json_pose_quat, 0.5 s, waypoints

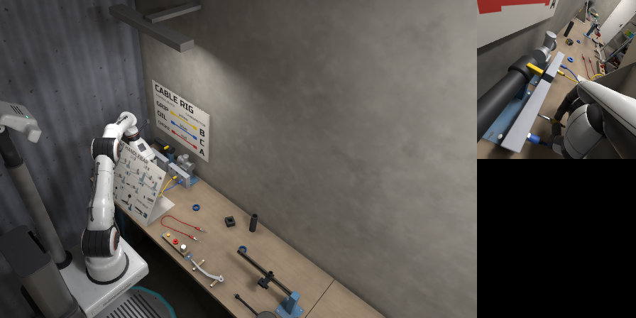R 565 394 41, 10 14 -98, -8 -99 -15, 0, tips 24 53 154, 26 78 156, 9 64 89, -14 61 79, -31 60 72. Base. Camera -222 -851 1439, 58 46 -68, 67 -74 8
{"arm": {"position": [0.565, 0.394, 0.041], "rotation": [0.075, -0.995, 0.041, -0.049], "gripper": 0.000, "thumb": [0.024, 0.053, 0.154], "index": [0.026, 0.078, 0.156], "middle": [0.009, 0.064, 0.089], "ring": [-0.014, 0.061, 0.079], "little": [-0.031, 0.060, 0.072]}, "base": [0.000, 0.000, 0.000]}

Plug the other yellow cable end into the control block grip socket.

{"arm": {"position": [0.582, 0.394, 0.041], "thumb": [0.027, 0.072, 0.144], "index": [0.030, 0.060, 0.145], "ring": [-0.014, 0.061, 0.080], "little": [-0.030, 0.059, 0.072]}}
